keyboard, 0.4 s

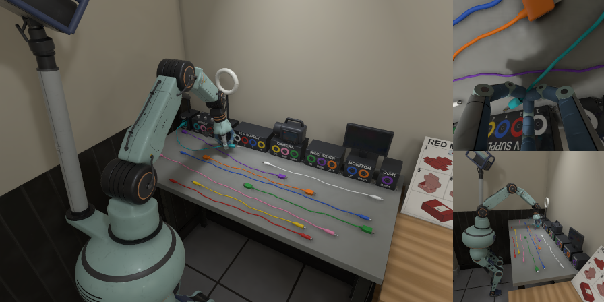R -31 756 1208, 16 99 -1, -6 2 100, 0, tips 0 -12 131, 2 2 131, -8 5 130. Base. Camera 786, -2 54 84, 100 4 0

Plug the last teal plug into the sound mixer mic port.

> r47 z2
